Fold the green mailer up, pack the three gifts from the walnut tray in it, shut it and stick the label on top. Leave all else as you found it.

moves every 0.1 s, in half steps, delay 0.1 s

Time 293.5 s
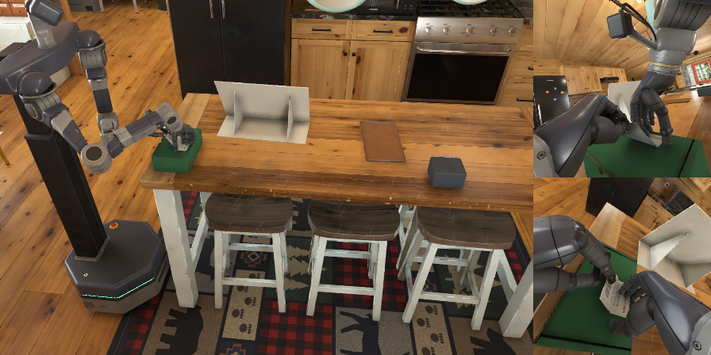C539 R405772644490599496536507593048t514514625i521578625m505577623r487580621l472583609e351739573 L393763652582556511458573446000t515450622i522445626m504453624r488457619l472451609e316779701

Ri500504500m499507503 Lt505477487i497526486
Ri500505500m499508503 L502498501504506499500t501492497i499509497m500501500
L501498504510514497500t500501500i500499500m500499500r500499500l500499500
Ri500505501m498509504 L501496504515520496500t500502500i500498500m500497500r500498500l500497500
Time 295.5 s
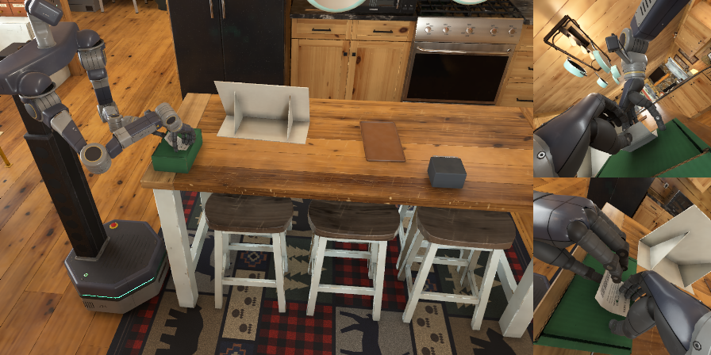C539 R405772644491600496536507593052t514513625i521583626m504578624r487581622l472583609e351739573 L392761652583553486447585508020t515471625i521436625m504436625r487435621l472433609e308780729

Rm499519504 L507504496
Ri500497499
Ri500499500m498520504
hold
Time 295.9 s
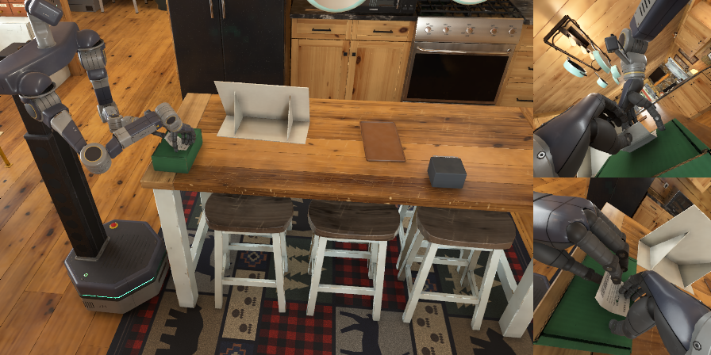C539 R405772644491600496536507593050t514513625i521579625m504578624r487581622l472583609e351739573 L392761652583553486447585508020t515471625i521436625m504436625r487435621l472433609e308780729

Ri500501500m498520504
L504510501502500506500
Rm498521504 L498520501503500518500
L494526500506500528500
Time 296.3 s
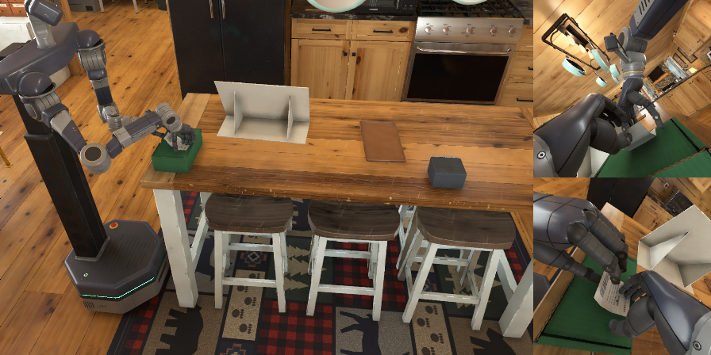C539 R405772644491600496536507593051t514513625i521580625m504578624r487581622l472583609e351739573 L392762652582556487445583509020t515471625i521436625m504436625r487435621l472433609e308780729

L494530502505500534500
L499524502507500540500
Rm499522503 L504514501508500545500
L508506498510500549500
